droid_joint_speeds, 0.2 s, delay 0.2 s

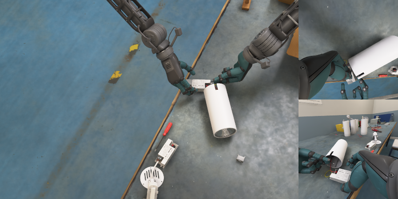R joints 61 3 -107 65 38 -13 89, 482 210 38, -25 57 -78, 92 40 -1, 61, tips 15 9 124, 24 85 125, 6 85 125, -10 40 66. L joints 17 73 -58 103 95 -21 133, 461 297 66, 60 -77 -22, 13 -17 98, 0, tips 15 -42 125, 16 -52 126, 7 -44 68, -10 -41 61. Torso joints 409. Base. Camera 1242 498 1352, -42 -27 -87, -42 90 -8

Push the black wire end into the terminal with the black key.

[-0.03, -0.05, -0.03, -0.10, 0.03, 0.06, -0.02, 0.41, 0.000, -0.002, 0.000, 0.000, -0.003, 0.003, 0.000, -0.005, 0.000, 0.000, 0.000, 0.000, 0.00, 0.00, 0.00, 0.00, 0.01, 0.00, -0.01, 1.00, 0.000, 0.000, 0.000, 0.000, 0.000, 0.000, 0.000, 0.000, 0.000, 0.000, 0.000, 0.000, 0.000, 0.000, 0.000, 0.00]
